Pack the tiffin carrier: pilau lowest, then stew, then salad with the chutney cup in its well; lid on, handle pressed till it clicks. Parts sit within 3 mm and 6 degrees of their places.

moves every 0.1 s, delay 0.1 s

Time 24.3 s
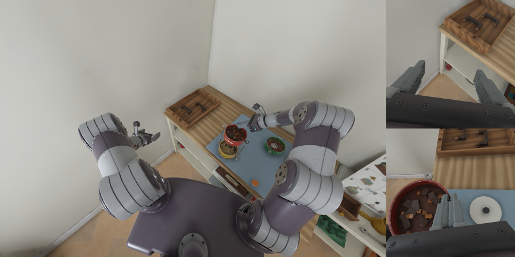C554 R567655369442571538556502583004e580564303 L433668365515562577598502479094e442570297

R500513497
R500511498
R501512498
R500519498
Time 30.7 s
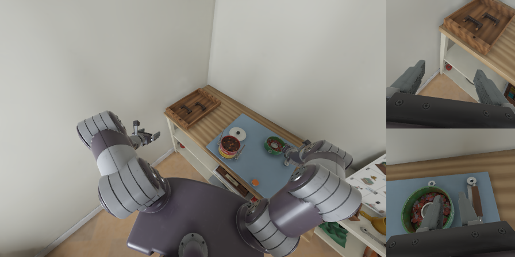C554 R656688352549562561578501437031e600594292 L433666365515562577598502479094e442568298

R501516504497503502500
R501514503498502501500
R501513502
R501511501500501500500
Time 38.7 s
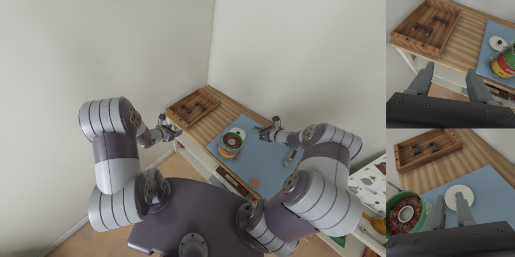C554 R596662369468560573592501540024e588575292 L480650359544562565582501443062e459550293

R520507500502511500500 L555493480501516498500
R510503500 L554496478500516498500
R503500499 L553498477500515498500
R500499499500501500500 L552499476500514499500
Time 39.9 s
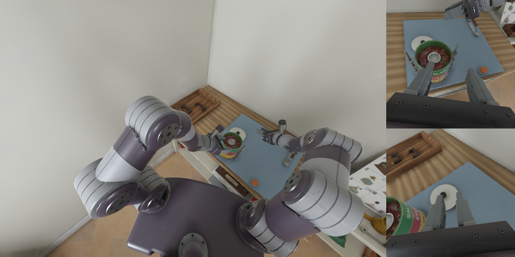C554 R604665369478558578596501527024e589577292 L549649332576560526532500405062e484555294

L542524472500515499500
L538529472500515499500
L533534471500514499500
L529538471500514499500
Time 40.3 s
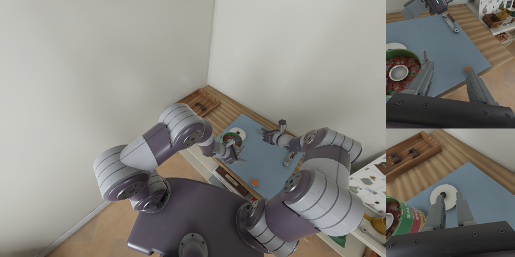C554 R604665369478558578596501527024e589576292 L567661320580559509511500401062e498566298

L527539473500514499500
L526540473500514499500
L526540473500514499500
L526540473500513499500
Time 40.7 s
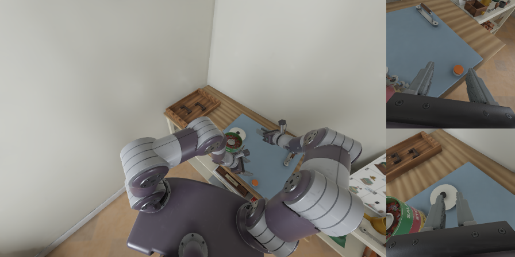C554 R603665369478558578596501527024e589576291 L580678309581559493491500400062e511583300

L525538474500513499500
L520531479500511499500
L514522485500507499500
L506511492500504499500
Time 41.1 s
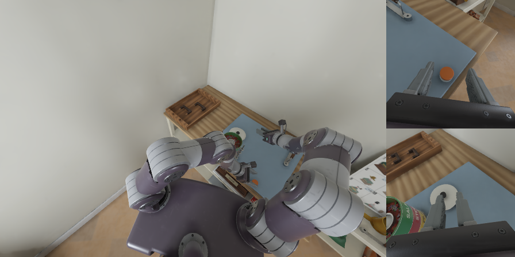C554 R603665369478558578596501527024e588576291 L590693300579558479474500403062e519597300

L500503497
hold
hold
hold
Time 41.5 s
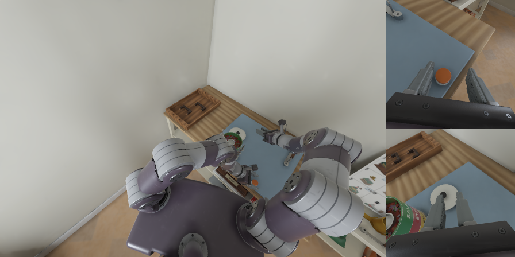C554 R603665369477558578596501527024e589576292 L591695299579557477472500404062e519599300

hold
hold
R498498500
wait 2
L499498499
hold
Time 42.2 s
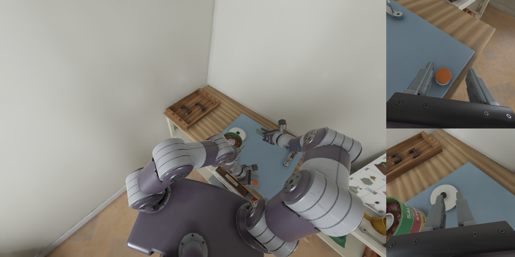C554 R603665369477558578596501527024e589576292 L591695299579557477472500404062e519598300

L500501502
L503506506
L506510507
L507515502
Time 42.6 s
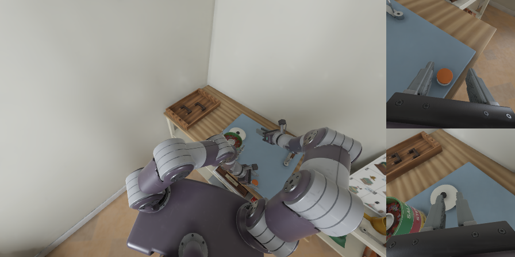C554 R603665369477558578596501527024e589576292 L592696300579557477472500404062e520602301

L507515498
L504514497
L501509498
R498499499 L499504499
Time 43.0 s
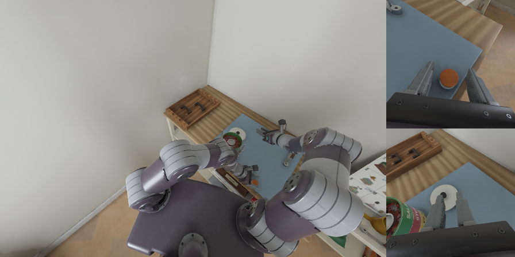C554 R603665369477558578596501527024e588576292 L595703300579557477472500404062e522608301

hold
hold
L499499499500500500470
hold
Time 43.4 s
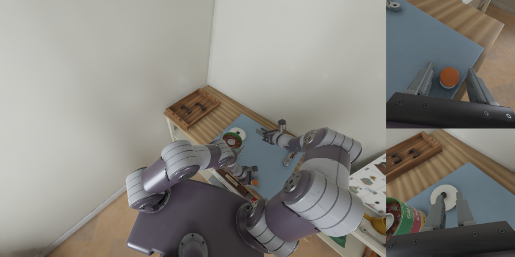C554 R603665369477558578596501527024e589576292 L595703300579557477472500404061e522608301

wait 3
L499499500500500500497
hold
hold
L497487501
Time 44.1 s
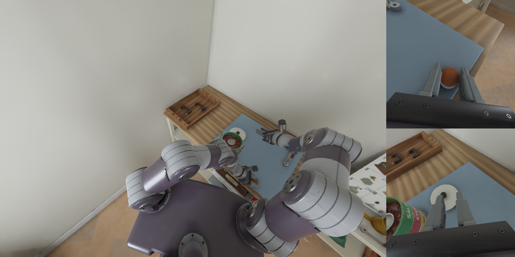C554 R603665369477558578596501527024e588576292 L595703300579557477472500404034e522608301

L494474504500499500500
L487466512500497500500
L480464521500495500500
L475462526500494500500
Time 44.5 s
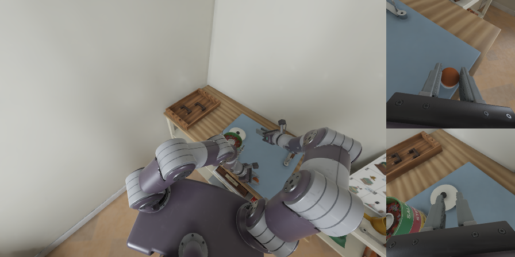C554 R603665369477558578596501527024e588576292 L591693304579557479475500403034e517596303

L473461527500493500500
L473461527500493500500
L473461528500494500500
L473462528500494500500
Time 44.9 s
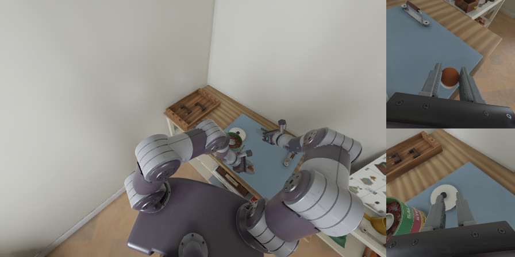C554 R603665369477558578596501527024e589576291 L580676316581557488485500401034e507579306

L473461529500494500500
L473462531500493500500
L474465533500492500500
L477473539500491500500
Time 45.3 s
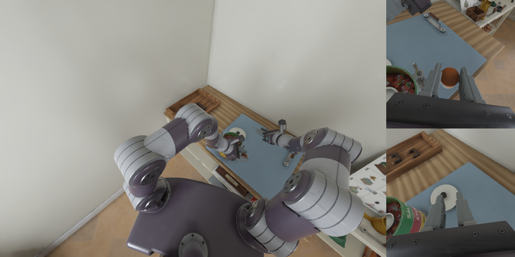C554 R603665369477558578596501527024e589576291 L569661329582557496495500400034e495566307

L481482546500491500500
L487496551500492501500
L493507550500493501500
L498513540500495500500
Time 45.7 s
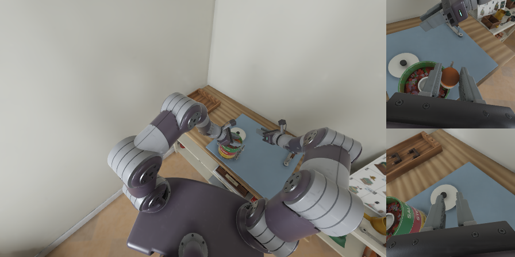C554 R603665369477558578596501527024e589576292 L562656348581558505507499400034e491567315

L500512527500496500500
L499506513
hold
hold
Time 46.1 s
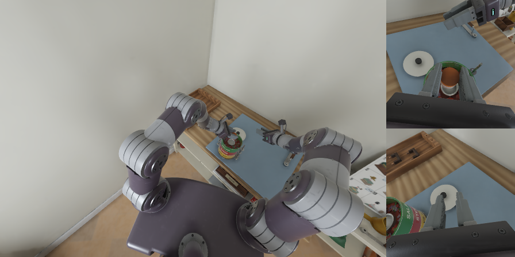C554 R603665369477558578596501527024e589576291 L561660358581558508511499401034e492570319

hold
L499508495501499500500
L499516490500499500500
L499520492
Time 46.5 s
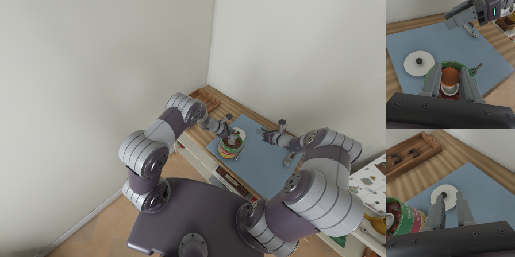C554 R603665369477558578596501527024e589576291 L562662357581558509512500401034e493573319

L499521496
L499517499
L498512499
L498508500
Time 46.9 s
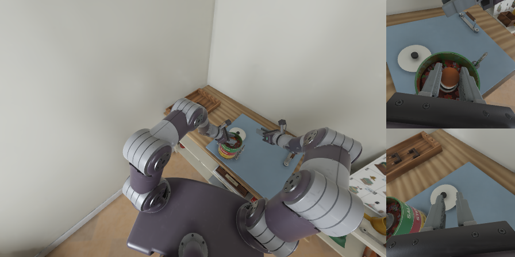C554 R603665369477558578596501527024e589576291 L562670356581558509512499401034e494578321

L498507499
L499504499
hold
hold
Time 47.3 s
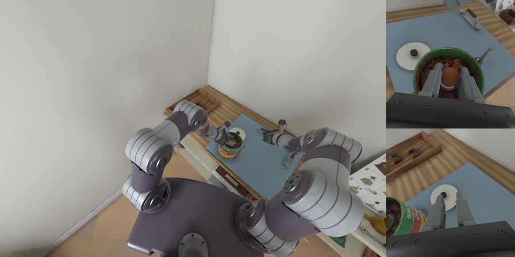C554 R603665369477558578596501527024e589576291 L562673356581558509512499401034e495580321

hold
hold
hold
L498499499
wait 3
L499499499
L500500499
hold
L499499499500500500518
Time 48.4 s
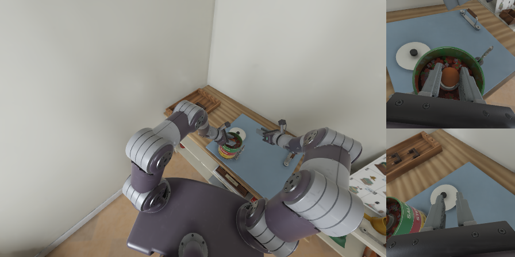C554 R603665369477558578596501527024e589576291 L562673355581558509512499401034e495580321

hold
hold
hold
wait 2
R494507505500498500532 L497488499
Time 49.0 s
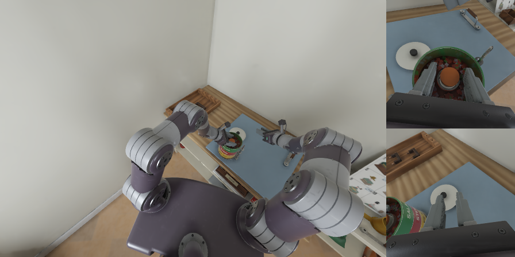C554 R603665369477558578596501527024e589576291 L562673355581558509512499401052e495580321

R488516512500496500500 L494476498
R483524519501494500500 L486471495500499500500
R479528523501492499500 L478473491
R477532524501492499500 L466478489500498500500
